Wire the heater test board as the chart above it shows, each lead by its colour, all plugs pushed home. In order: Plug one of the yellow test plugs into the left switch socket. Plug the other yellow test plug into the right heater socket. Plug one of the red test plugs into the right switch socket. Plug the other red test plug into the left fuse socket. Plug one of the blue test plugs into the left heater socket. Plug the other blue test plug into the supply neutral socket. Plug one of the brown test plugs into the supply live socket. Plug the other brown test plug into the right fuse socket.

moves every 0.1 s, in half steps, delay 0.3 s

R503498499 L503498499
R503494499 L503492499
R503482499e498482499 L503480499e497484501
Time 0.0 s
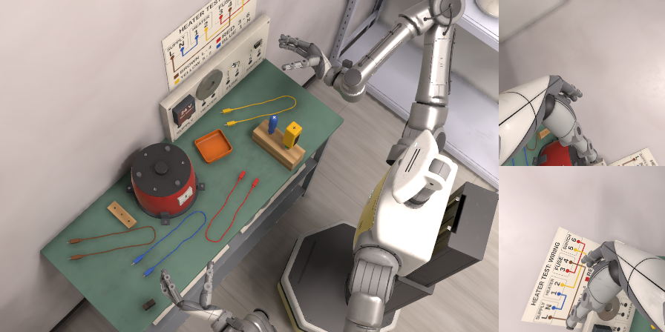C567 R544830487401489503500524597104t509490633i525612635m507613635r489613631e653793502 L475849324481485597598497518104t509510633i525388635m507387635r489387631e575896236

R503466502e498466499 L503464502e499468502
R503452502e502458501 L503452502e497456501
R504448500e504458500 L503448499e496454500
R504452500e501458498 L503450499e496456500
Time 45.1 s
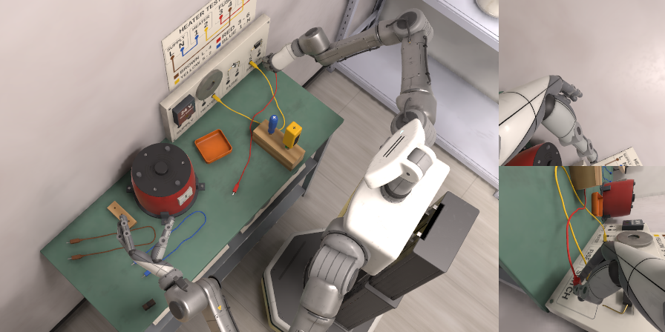C567 R539920541452570553435512425001t516538634i517560635m507549567r489547560e648834514 L449828351501485599600497499104t509510633i525388635m507387635r489387631e530875244

R501498498t502519493m500500501
Rt502519493i499480491
R499498497
hold
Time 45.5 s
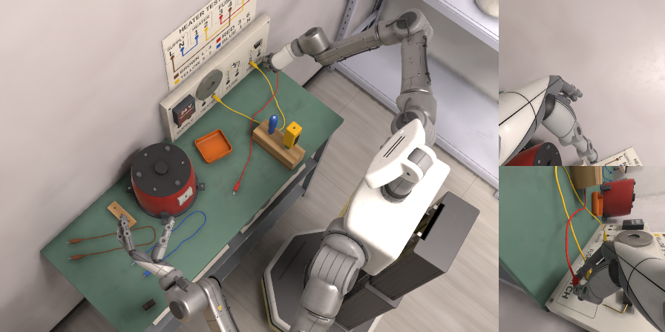C567 R539920541452570553435512425001t516538634i520561636m507549567r489547559e648834514 L449828351501485599600497499104t509510633i525388635m507387635r489387631e530875244

Rt503520493i504481492
hold
hold
hold
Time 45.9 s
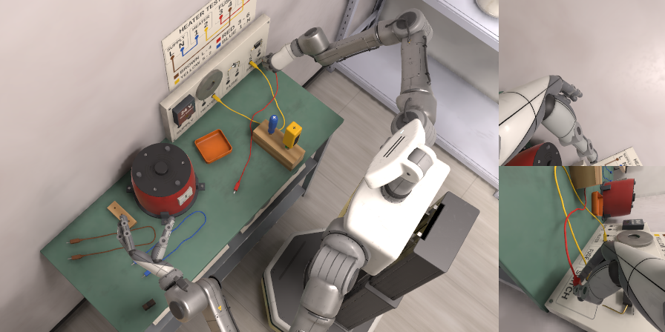C567 R539920541452570554435513425001t516537634i517560635m507549567r489547560e648834514 L449828351501485599600497499104t509510633i525388635m507387635r489387631e530875244

hold
hold
R503498499
R503494502500502500500
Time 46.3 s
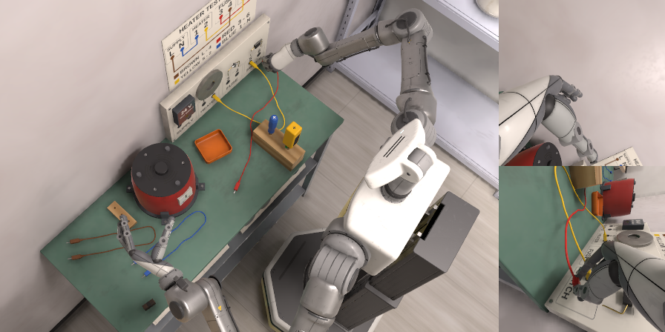C567 R539920541452570554435513425001t516538634i523560636m507549567r489547560e648834514 L449828351501485599600497499104t509510633i525388635m507387635r489387631e530875244

R502490504500504500500t505520493i498480491
R500492504t505520493
R495496504t505520493
R494498506t506520493i503481492
R493500507t506520493
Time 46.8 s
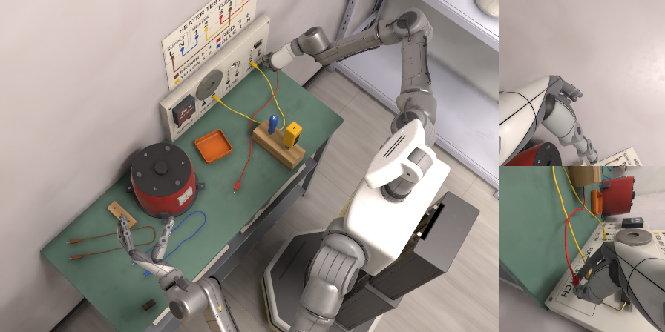C567 R539919542453570554433513427001t516537634i518561635m507549567r489547560e648833514 L449828351501485599600497499104t509510633i525388635m507387635r489387631e530875244

R491500506t506520493
R492498505t506520493
R494498506t506520493
R493500507t507524491i503477490
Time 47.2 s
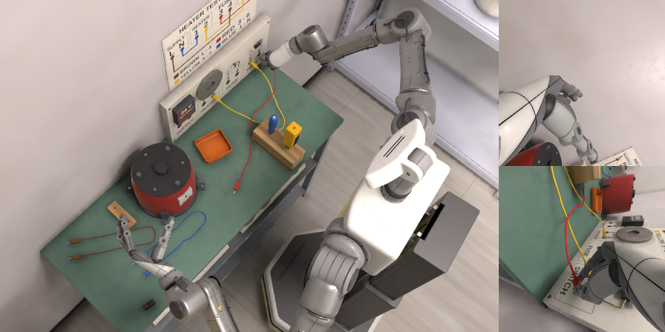C567 R537919543453570554433512426001t516537634i519561635m507549568r489547560e646833514 L449828351501485599600497499104t509510633i525388635m507387635r489387631e530875244

Rt507528488i504473487
Rt508532485i506470484
R498498503t508536483i507466482
Rt508539480i508463478
